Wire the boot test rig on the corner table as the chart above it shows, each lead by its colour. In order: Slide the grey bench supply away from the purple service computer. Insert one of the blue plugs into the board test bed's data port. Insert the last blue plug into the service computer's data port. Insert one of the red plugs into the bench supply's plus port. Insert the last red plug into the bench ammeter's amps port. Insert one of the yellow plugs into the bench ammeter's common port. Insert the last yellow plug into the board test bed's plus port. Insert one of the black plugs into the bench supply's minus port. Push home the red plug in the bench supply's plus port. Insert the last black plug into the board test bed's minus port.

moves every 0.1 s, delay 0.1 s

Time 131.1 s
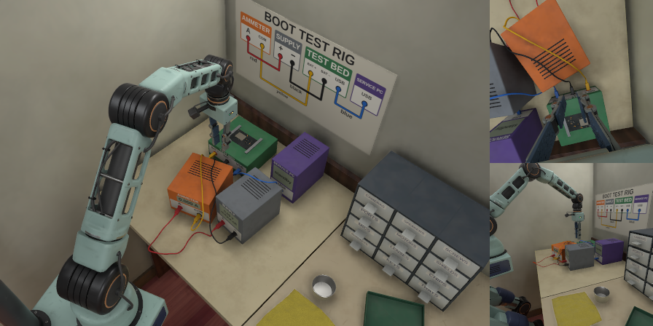C550 R484747479500600500424500566028e449645403

R488473474
R488480474
R491485479
R494490484
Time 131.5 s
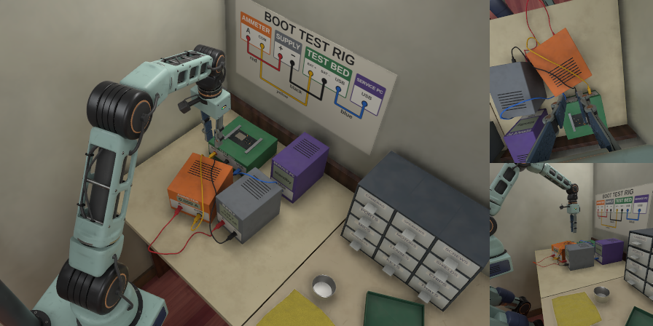C550 R479736468500600500424500566028e444636392

R495493489
R497496494
hold
R501500500499500500500
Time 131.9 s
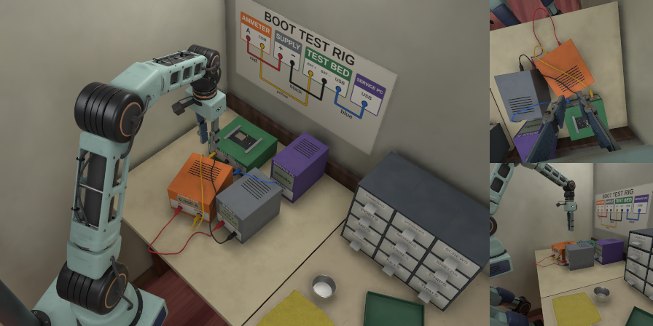C550 R477733464500600500424500566028e443634389

hold
hold
hold
hold
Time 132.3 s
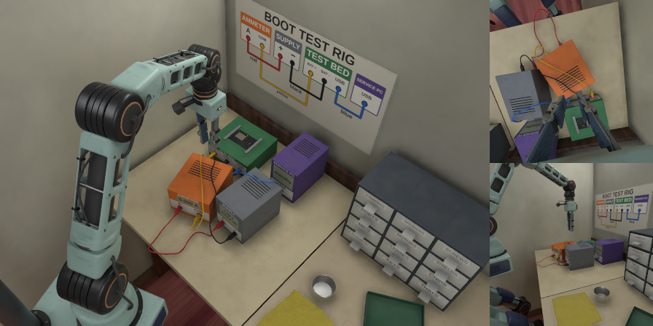C550 R477733464500600499424501566028e443634389

hold
hold
hold
hold
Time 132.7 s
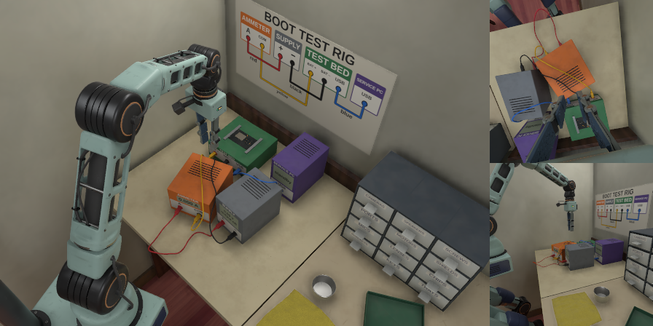C550 R477733464500600499424501566028e443634389

hold
hold
hold
hold
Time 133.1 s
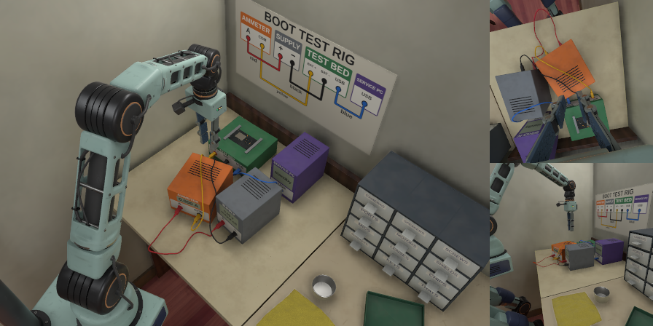C550 R477733464500600499424501566028e443634389

done
